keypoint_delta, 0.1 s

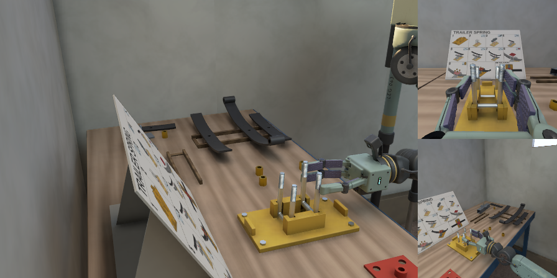R 215 413 741, -96 -2 -27, -27 1 96, 66. Base. Camera 515, -1 39 92, 100 3 0

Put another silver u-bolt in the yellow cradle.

R501504501497500509502500490 B500500500
